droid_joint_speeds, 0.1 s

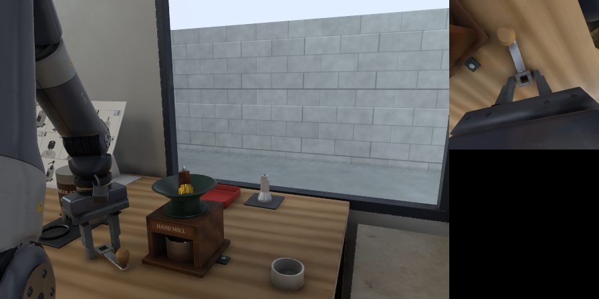R joints -35 25 109 -2 47 -40, 344 189 814, 0 -4 -100, -97 24 -1, 42. Torso joints 396. Camera -46 -337 1157, 83 50 -23, 51 -86 -2

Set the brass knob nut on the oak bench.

[-0.01, -0.04, -0.01, 0.00, 0.05, 0.00, 0.61, 0.000]
